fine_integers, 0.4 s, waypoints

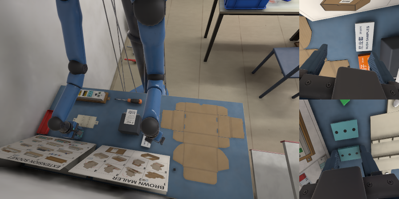R 586 -94 17, 0 0 -100, -93 -36 0, 49. L 388 360 107, 0 0 -100, 0 -100 0, 94. Base. Camera 504 496 921, -34 -30 -89, -50 86 -10
58576,-9354,1712,-25884,17796,-40,4857,38775,35972,10684,31415,0,-1,9400,0,0,0

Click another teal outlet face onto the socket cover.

58477,-9380,1998,-25883,17797,-40,3508,38764,35973,10689,31415,0,4,9400,1,-2,-1
